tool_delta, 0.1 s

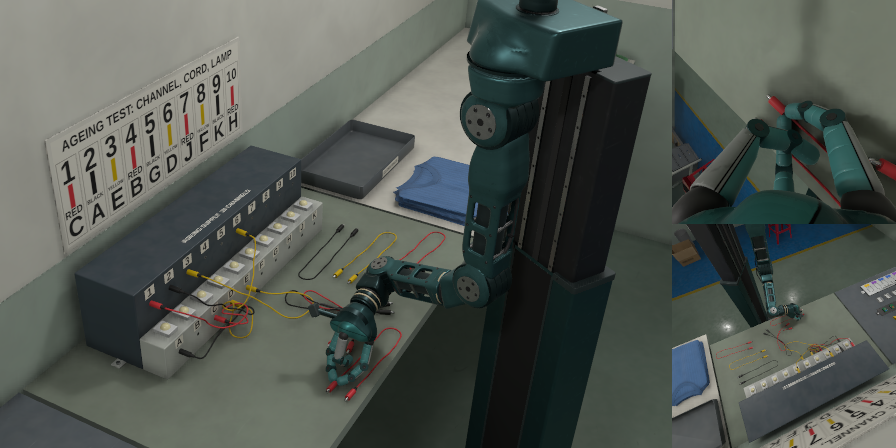R 35 1213 1320, -30 81 -50, 42 58 70, 15, tips 0 29 105, 9 5 150, -8 4 150. Base. Camera 2009, 1 53 84, 100 -3 0

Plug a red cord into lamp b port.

R500497497500500500485t500500500i495499498m506497496 B500500500
